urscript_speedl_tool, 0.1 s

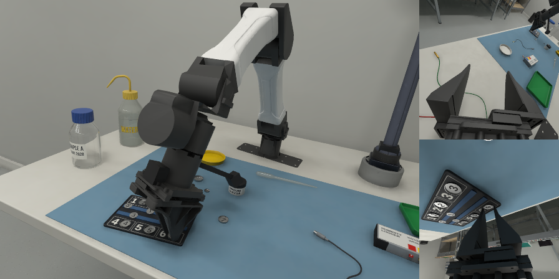R -37 315 351, -31 91 -29, 67 0 -74, 20. L 653 226 170, -89 41 -22, -31 -19 93, 75. Camera 332, 3 37 93, 100 -8 0

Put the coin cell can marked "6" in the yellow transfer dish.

speedl(in_tool([0.010, -0.003, -0.005, 0.02, 0.05, -0.01]), a=5) # right
rq_move(192) # right
speedl(in_tool([0.000, 0.000, 0.000, 0.00, 0.00, 0.00]), a=5) # left
rq_move(0) # left
